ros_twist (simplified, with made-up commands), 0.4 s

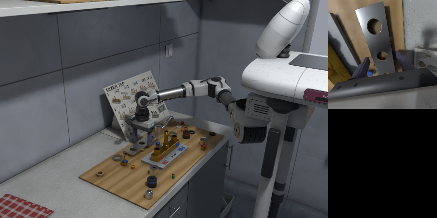R 762 2 38, 0 1 -100, 100 1 0, 74. Base. Camera -73 1123 801, 50 -78 -39, -84 -55 3

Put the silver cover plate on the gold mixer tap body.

twist: {linear: {x: -0.001, y: 0.000, z: -0.007}, angular: {x: -0.02, y: 0.00, z: 0.00}}
gripper: {position: 0.034}
cmd_vel: {linear: {x: 0.000, y: 0.000}, angular: {z: 0.000}}
